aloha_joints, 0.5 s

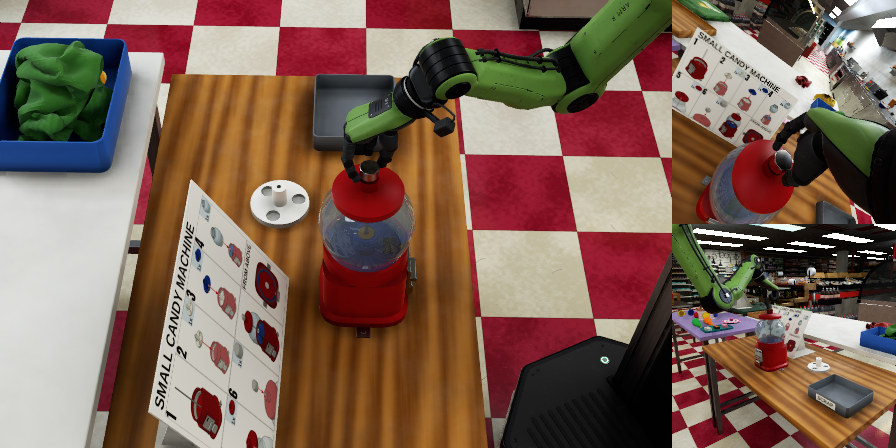R joints 12 17 113 -92 30, 515 -283 324, 0 0 -100, 88 -47 -1, 12, tips -2 28 124, 31 65 126, 6 45 71, -10 41 62. Torso joints 897. Base. Camera 993 612 1406, -27 -58 -77, -91 42 1
[0.203, 0.305, 1.965, -1.602, 0.515, 0.12, -0.002, 0.028, 0.124, 0.031, 0.065, 0.126, 0.006, 0.045, 0.071, -0.010, 0.041, 0.062, 0.897, 0.000, 0.000, 0.000]

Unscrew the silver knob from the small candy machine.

[0.203, 0.304, 1.966, -1.602, 0.515, 0.01, 0.016, 0.037, 0.121, 0.016, 0.055, 0.123, 0.006, 0.045, 0.070, -0.010, 0.041, 0.062, 0.897, 0.000, 0.000, 0.000]
